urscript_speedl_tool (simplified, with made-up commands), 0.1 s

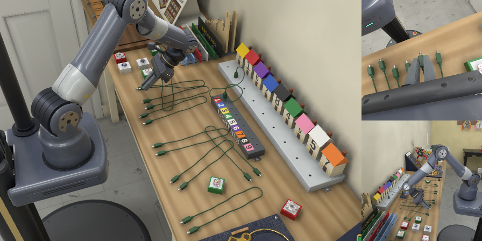R -134 952 1168, -67 72 -19, -28 0 96, 11. Base. Camera 1848, 0 70 72, 100 0 0

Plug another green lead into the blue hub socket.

speedl(in_tool([0.065, -0.048, -0.176, -0.05, -0.63, -0.10]), a=5)
rq_move(255)
set_base([0.000, 0.000, 0.00])
